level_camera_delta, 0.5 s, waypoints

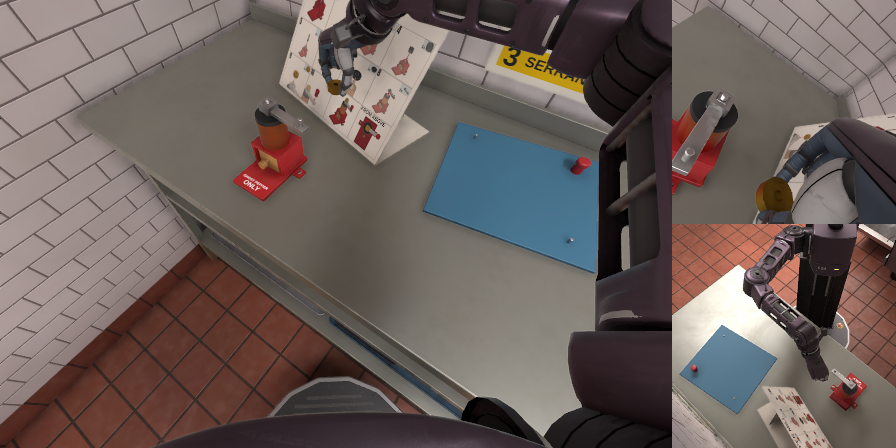R -1 316 489, -2 100 -1, -61 -1 80, 14, tips 13 21 104, 13 57 105, 5 38 53, -9 36 47, -18 35 43. Base. Head -2 57. Camera 514, 0 84 54, 100 0 0

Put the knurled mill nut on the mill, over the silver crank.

R386505506501469498486t501516496i502486495m500499501r500500500l500500500 B500500500
